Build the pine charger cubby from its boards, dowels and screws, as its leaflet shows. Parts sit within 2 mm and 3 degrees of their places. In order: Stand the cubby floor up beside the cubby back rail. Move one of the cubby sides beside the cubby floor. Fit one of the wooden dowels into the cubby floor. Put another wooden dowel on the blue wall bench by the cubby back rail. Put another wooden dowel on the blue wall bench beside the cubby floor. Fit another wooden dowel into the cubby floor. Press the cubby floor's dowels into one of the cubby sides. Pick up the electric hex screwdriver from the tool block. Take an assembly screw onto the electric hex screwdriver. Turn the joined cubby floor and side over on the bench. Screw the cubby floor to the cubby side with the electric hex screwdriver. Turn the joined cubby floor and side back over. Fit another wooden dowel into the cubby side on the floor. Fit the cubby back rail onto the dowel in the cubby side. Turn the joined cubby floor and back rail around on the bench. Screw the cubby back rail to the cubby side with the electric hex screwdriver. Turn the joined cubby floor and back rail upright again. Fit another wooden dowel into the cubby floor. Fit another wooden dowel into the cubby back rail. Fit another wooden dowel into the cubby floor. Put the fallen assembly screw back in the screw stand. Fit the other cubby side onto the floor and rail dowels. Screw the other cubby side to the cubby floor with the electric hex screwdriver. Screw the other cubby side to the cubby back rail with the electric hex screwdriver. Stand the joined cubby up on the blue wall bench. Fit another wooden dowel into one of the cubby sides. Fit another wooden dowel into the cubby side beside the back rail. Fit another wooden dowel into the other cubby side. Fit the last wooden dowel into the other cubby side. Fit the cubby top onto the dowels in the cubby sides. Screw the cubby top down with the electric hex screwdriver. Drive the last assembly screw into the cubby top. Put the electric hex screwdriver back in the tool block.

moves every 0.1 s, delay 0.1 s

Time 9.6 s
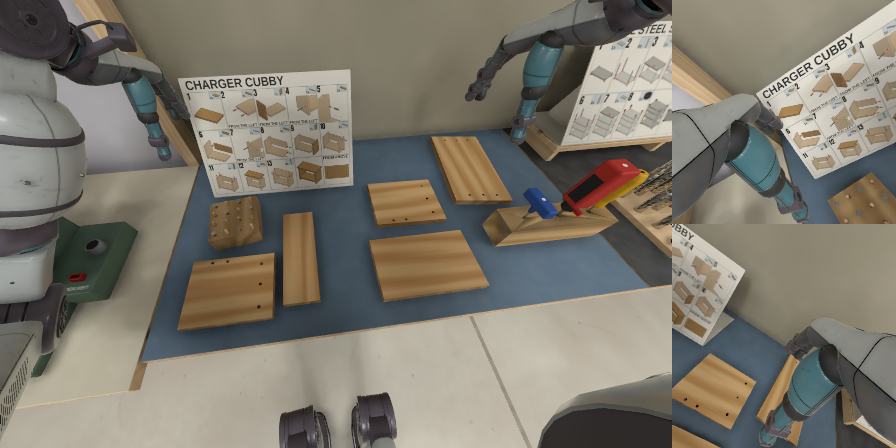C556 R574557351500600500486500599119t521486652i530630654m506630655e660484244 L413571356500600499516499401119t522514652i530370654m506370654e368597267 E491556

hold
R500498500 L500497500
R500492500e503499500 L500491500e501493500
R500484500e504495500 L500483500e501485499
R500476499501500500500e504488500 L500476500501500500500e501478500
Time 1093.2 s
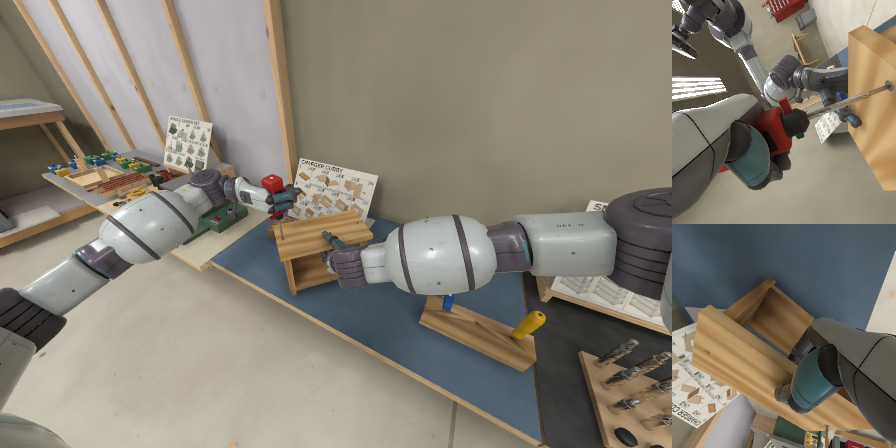C538 R494623388462499592500600501011t520541652i524572654m505573654e604548301 L473582392588508547453514587000t512444640i527462631m507457597e357594297 E518537

L499500499498503498500
hold
hold
Rt506535486m502486494 L499497500
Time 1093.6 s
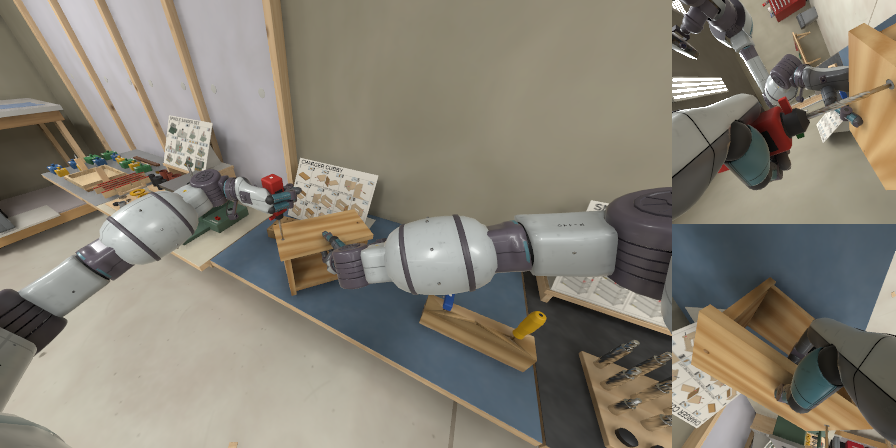C538 R494623388462499592500600501011t520541652i525572654m505573654e604548301 L473582392588506547453515587000t512444640i527462631m507457597e358595297 E518537

L498494501
L498489501
L499484499
L500477498
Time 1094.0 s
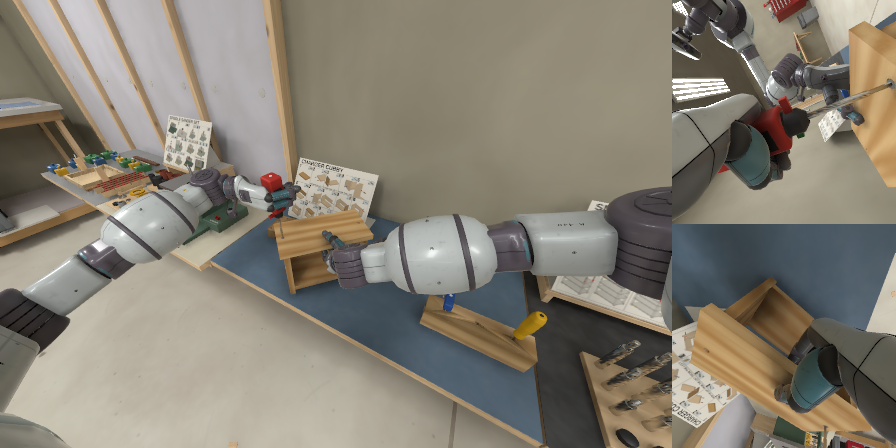C538 R494622388462499592500600501011t520540653i525572654m506572654e604548300 L472580393589505546454515587000t512444640i527462631m508457597e358595297 E518537

L500473497
Rt505537485i504477490m501489495 L499477497
L499492499
hold
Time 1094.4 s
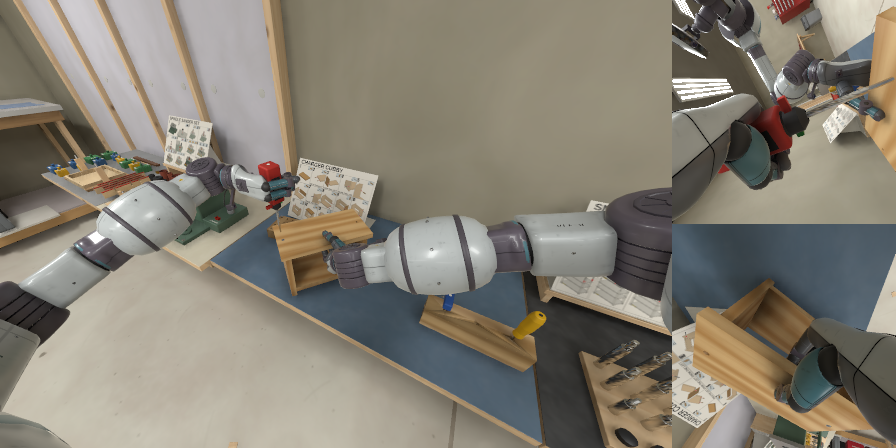C538 R494623388461499592500600501011t520540653i526572654m506572654e604548301 L472573393589506544455516588000t513444640i527462631m508457597e358592299 E518537

Rt504536485i503475489m500488494
hold
hold
Ri498474488 L494492512500496501500
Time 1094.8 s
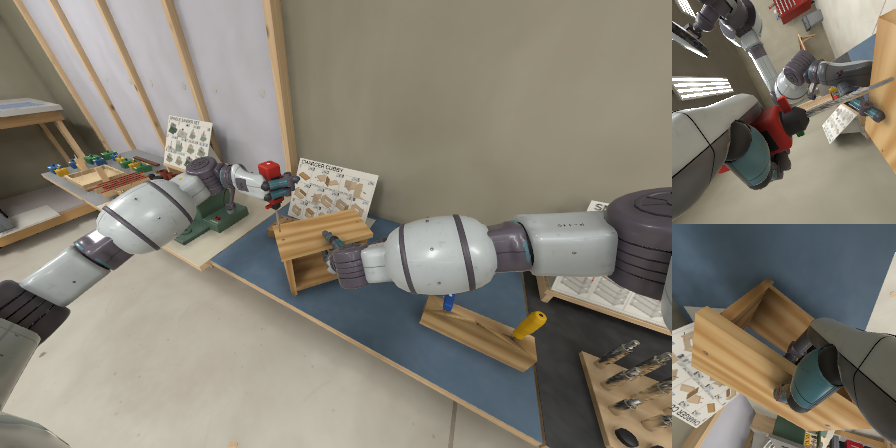C538 R494623388461499592500600501011t521540653i531572654m506572654e604548300 L472573393590506544455517588000t513444640i527462631m508457597e358592300 E518537

L487486525500491501500
L480487537500487501500
L477495542499484501500
L476499545500483501500
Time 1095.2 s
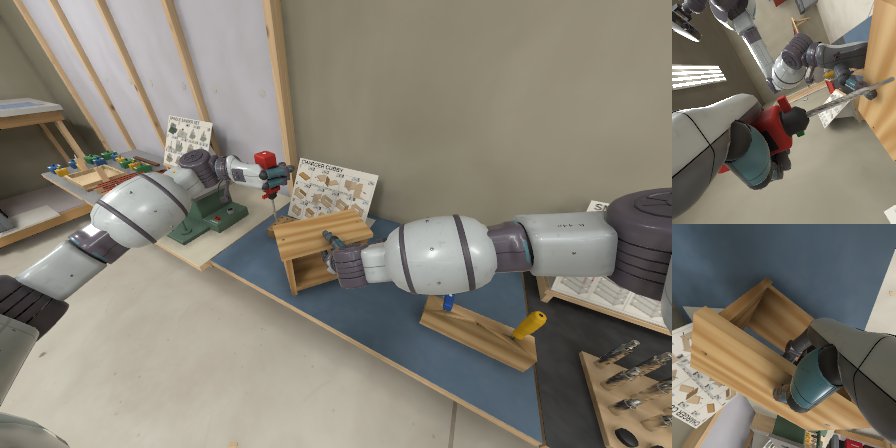C538 R494623388461499592499600501011t522540653i535571654m506572654e604548300 L466569404583507555444516582000t513444640i527462631m508457597e358590301 E518537

Rt504537484i494474487 L476500546500482501500
L476502546500482501500
L476504546500482501500
L477509545500483501500
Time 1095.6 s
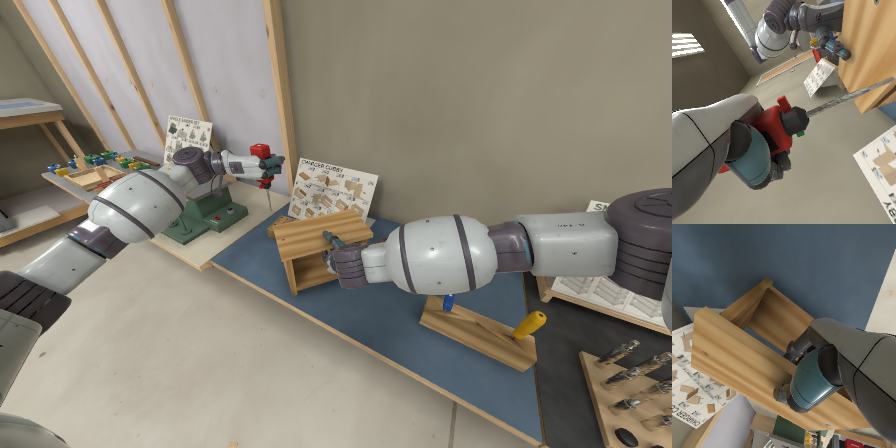C538 R494623388461499592499600501011t521540653i532572654m506572654e605548300 L456570424568507573427516566000t513444640i527462631m508457597e359589302 E518537

L477514545500483501500
L478521543499483501500
L479525542499483501500
L481529539500484501500
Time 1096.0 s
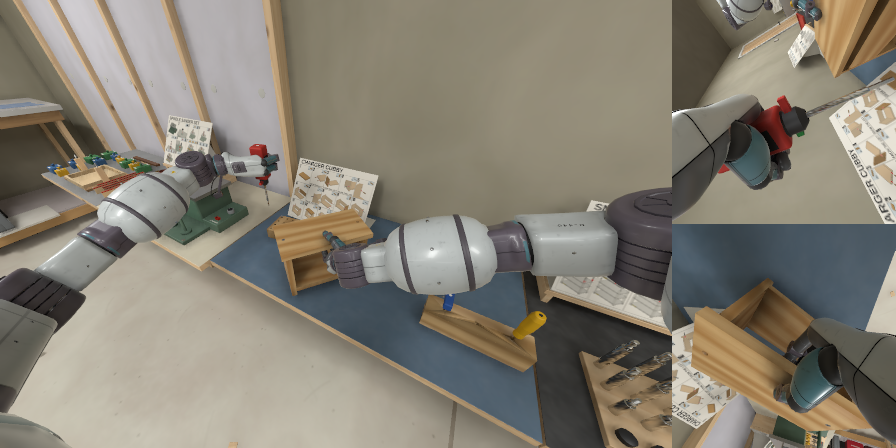C538 R494623388461499592500600501011t521540653i532572654m506572654e604548300 L446576443550507586414516548000t513444640i527462631m508457597e362590305 E518537

L482531538500485501500
L482533537499486501500
L482533538499486501500
L482534538500485501500
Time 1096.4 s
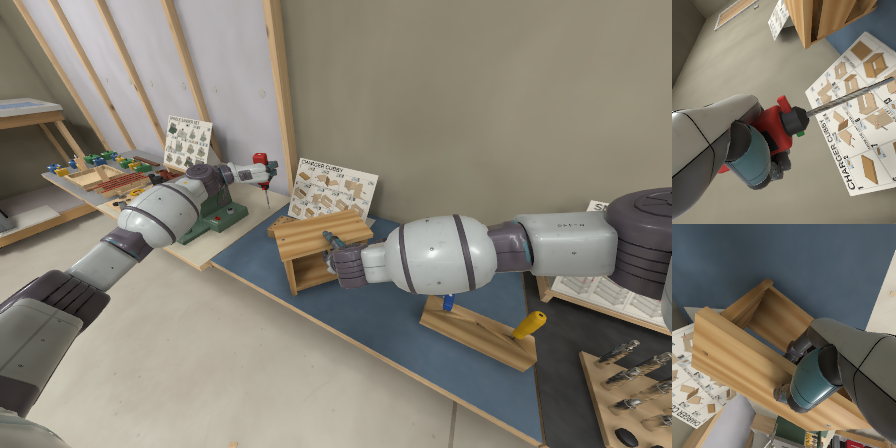C538 R494623388462499592500600501011t521540653i532572654m506572654e604548300 L438589459532507594406515531000t513444640i527462631m508457597e369595308 E518537

L483535537500485501500
L482534537499486501500
L483533535499486501500
L488532525499490501500
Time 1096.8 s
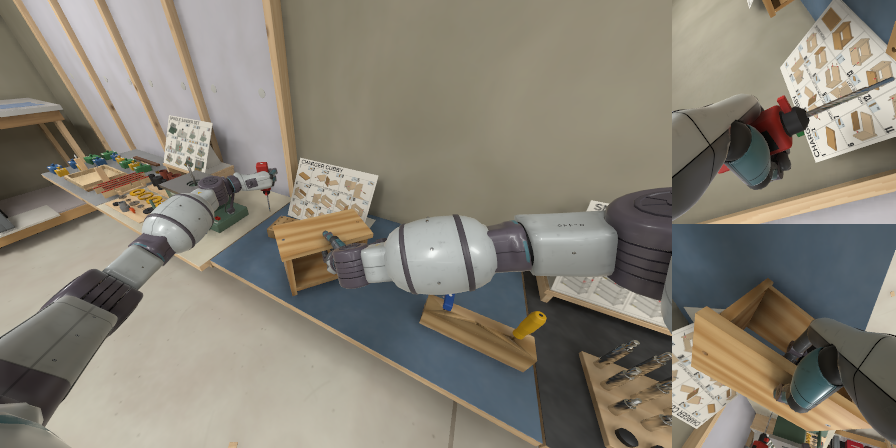C538 R494623388462499592500600501011t521540653i532572654m506572654e604548300 L429603475514507599402514513000t513444640i527462631m508457597e379601314 E518537

L495529513499494501500
L498518504
hold
hold
